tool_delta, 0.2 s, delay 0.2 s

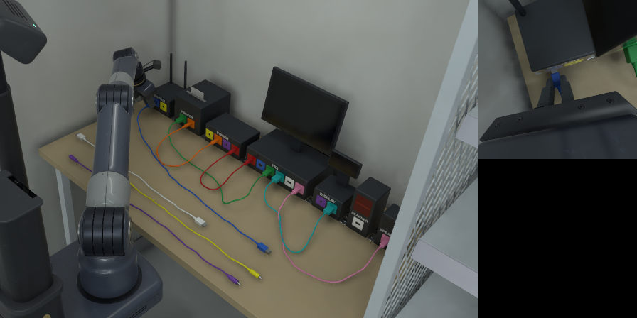R -226 1123 1730, 28 91 32, 74 1 -67, 15. Base. Camera 1969, 5 61 79, 100 -8 0

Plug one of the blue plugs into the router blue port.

R517500507499503500486 B500500500
